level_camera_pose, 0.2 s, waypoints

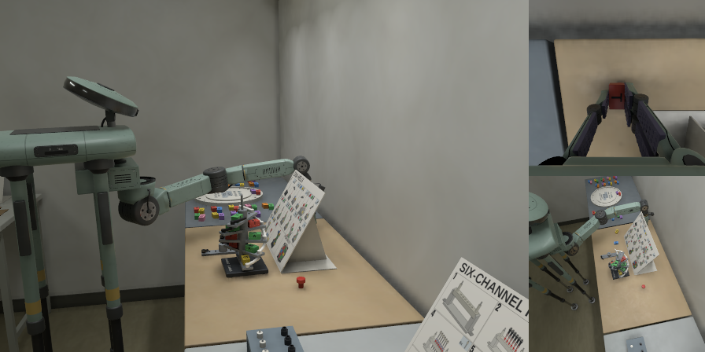R 185 596 1956, 16 99 3, 15 1 -99, 23. Base. Camera 1478, 0 20 98, 100 2 0
R546649739516599503515501401023 B500500500

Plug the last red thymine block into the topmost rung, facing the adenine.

R546643739516599503515501401000
